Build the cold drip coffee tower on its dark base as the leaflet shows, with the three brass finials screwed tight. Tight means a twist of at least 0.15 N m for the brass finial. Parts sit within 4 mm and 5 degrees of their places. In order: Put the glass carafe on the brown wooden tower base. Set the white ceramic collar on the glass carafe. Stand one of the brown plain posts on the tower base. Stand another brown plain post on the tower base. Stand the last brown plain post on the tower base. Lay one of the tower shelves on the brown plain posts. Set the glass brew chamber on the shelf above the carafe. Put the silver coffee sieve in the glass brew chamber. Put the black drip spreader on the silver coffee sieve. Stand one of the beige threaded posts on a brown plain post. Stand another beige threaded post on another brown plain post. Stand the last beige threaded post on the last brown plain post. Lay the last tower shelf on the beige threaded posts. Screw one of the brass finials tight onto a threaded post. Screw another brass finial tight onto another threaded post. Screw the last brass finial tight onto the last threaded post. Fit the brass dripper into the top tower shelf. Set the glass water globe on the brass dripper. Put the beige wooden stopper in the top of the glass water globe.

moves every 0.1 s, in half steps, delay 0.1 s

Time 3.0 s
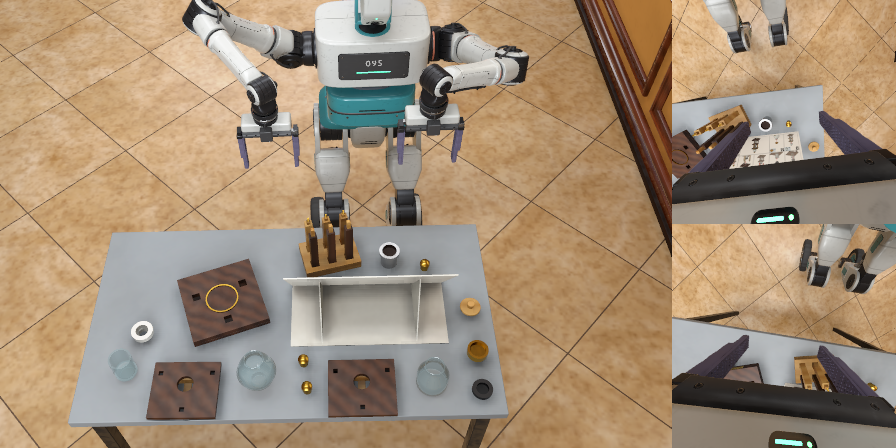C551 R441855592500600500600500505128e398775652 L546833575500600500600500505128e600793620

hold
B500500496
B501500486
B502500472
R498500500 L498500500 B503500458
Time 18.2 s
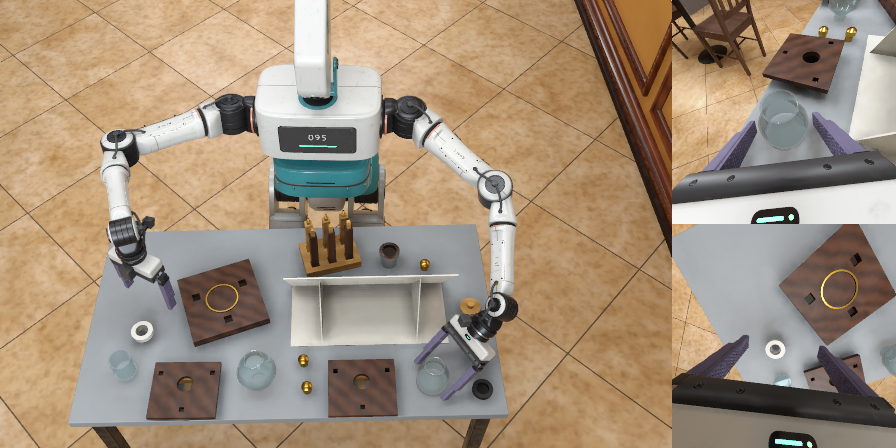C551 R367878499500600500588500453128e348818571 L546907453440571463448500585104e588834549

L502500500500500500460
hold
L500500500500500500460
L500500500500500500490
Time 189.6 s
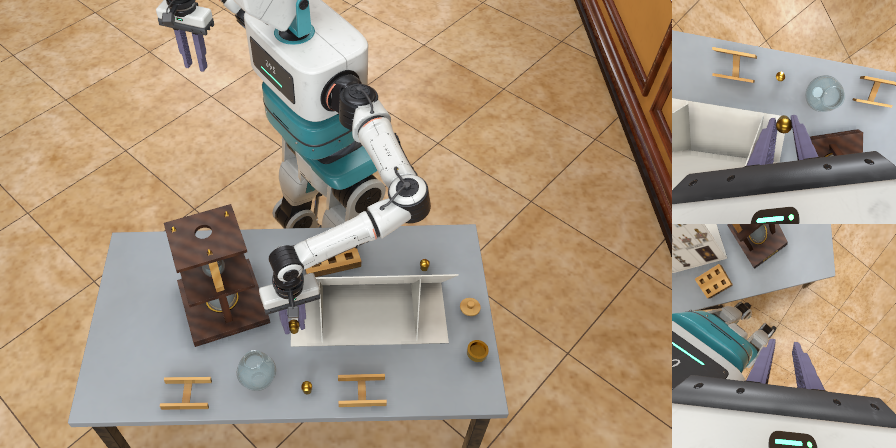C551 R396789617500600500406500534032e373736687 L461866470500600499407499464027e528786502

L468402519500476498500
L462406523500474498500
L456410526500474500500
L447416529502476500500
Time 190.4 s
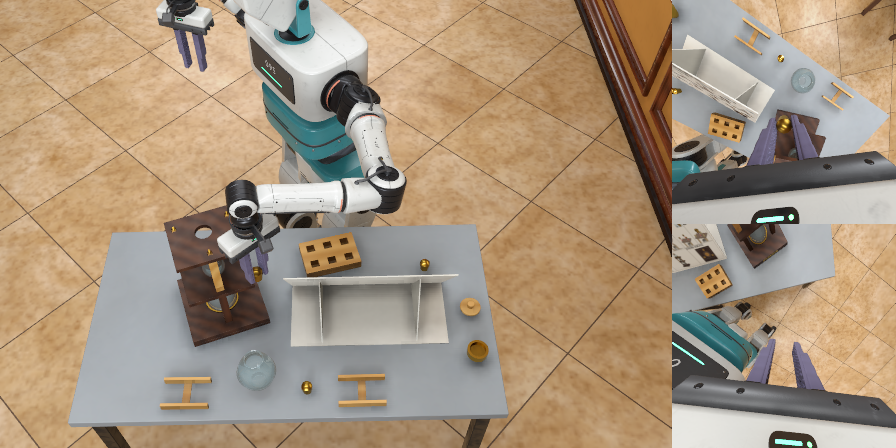C551 R396789617500600500406500534032e374735687 L439824483500600499430500429027e508772499

L422450547500476500500e427462508
L424462546500478500500
L428476540500478502500
L441500533500482502500
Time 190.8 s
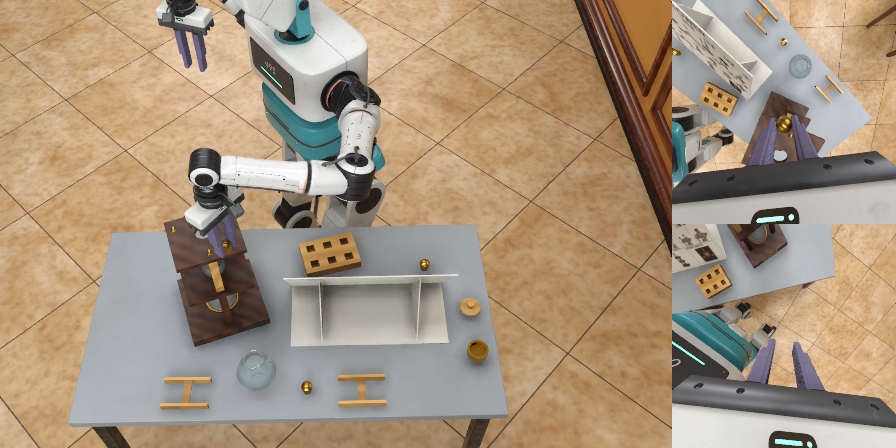C551 R396789617500600500406500534032e374736687 L424815492501600500442501418027e496766501

L458520526500486500500
L477530514500492500500
L490528505500496502500
L498518502
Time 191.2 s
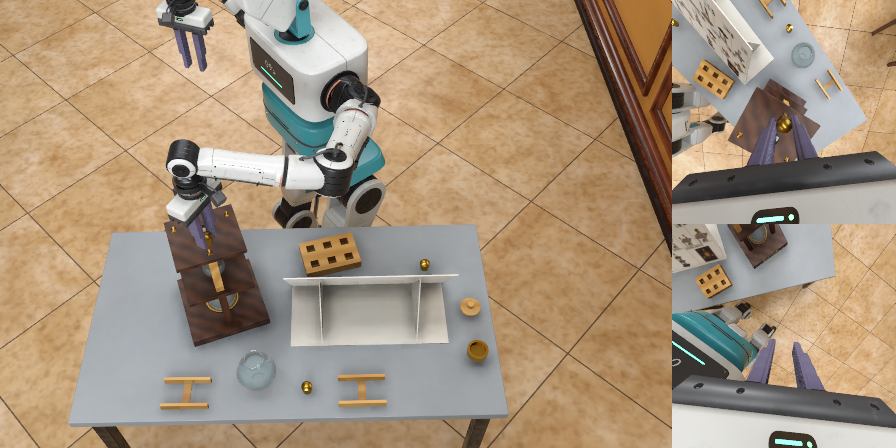C551 R396789617500600500406500534032e374736687 L414818497501600499452500412027e487766502

hold
hold
hold
hold
L500502498
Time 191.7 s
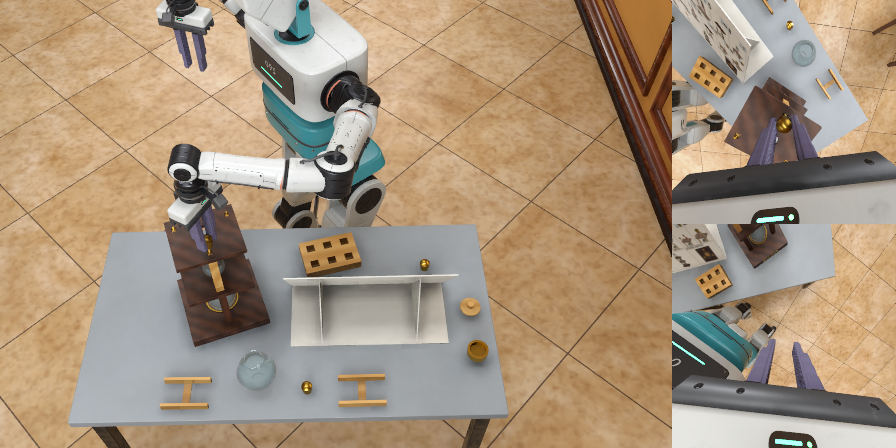C551 R396789617500600500406500534032e374736687 L414820497500600500452500412027e487766502

L500504498
L500506498
L500506498
L500508498
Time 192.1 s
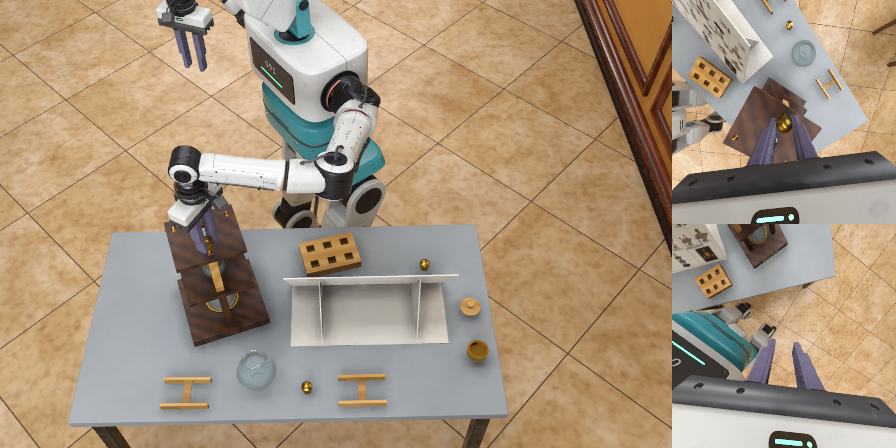C551 R396789617500600500406500534032e374736687 L414821497500600500452500412027e487767502

L500510500
L500510500
L500510500
L500510500
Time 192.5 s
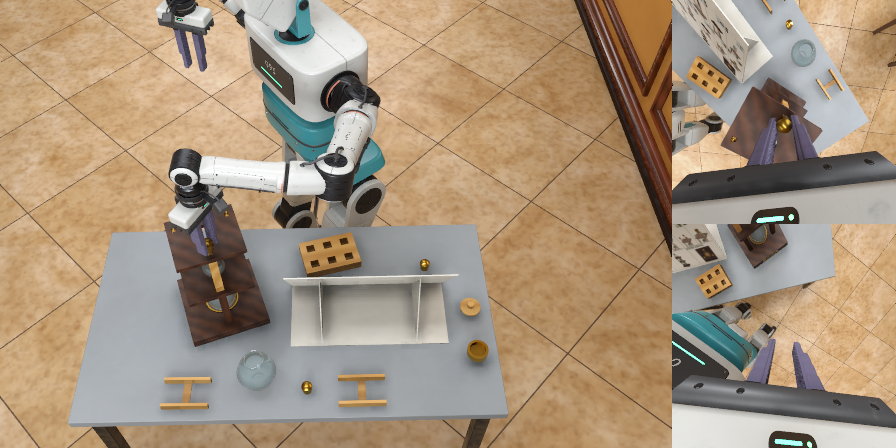C551 R396789617500600500406500534032e374736687 L414823497500600499452500412027e488768501

L500510500
L500510500
L500508500
hold
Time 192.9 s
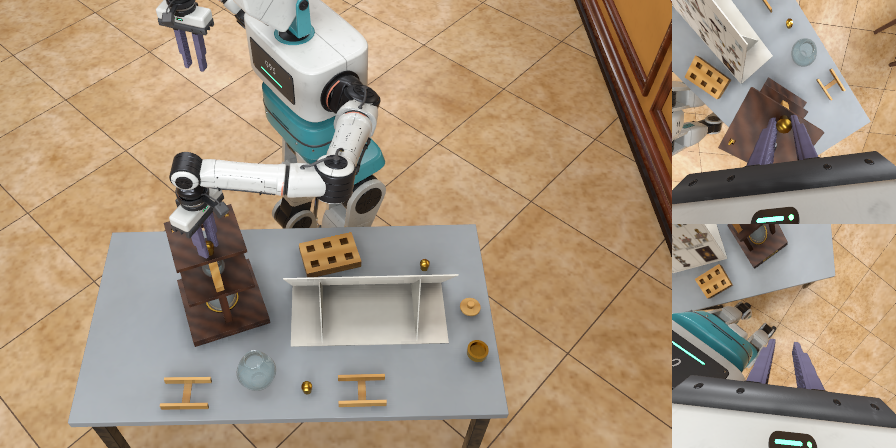C551 R396789617500600500406500534032e374736687 L414825497500600499452500412027e488769501

hold
L500506500
L500508500500508500500
L500508500500544500500
L500508500500582500500
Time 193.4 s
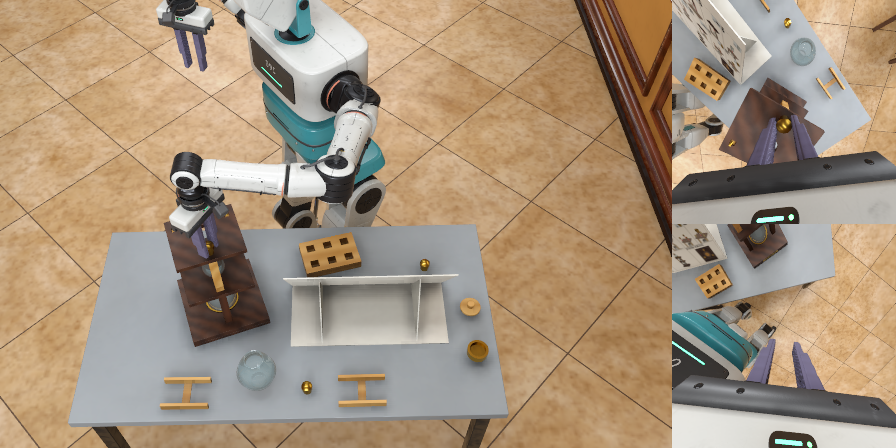C551 R396789617500600500406500534032e374736687 L414825497500600499440499420027e488769501

L500508500500600500500
L500508500500604500500
L500508500500604500500e502504498
L500508500500604500500e502502498
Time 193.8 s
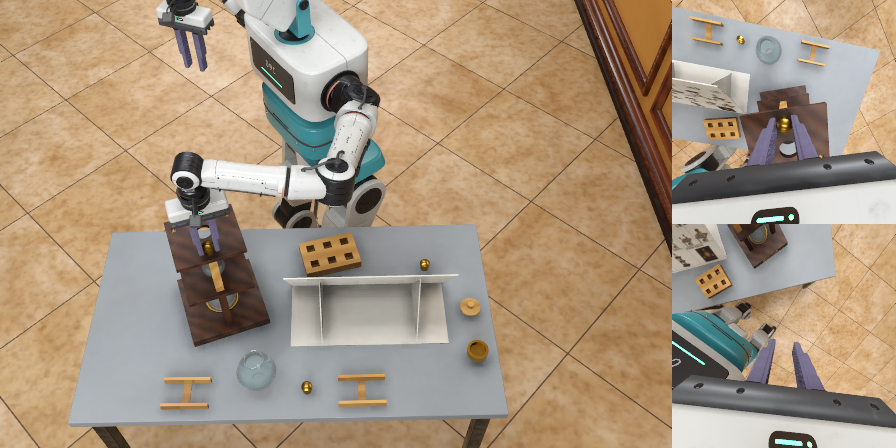C551 R396789617500600500406500534032e374736687 L414825497500600499401499485027e488770500

L500508500500604500500e502506498
L500508500500604500500e502508498
L500508500500604500500
L500510500500604500500
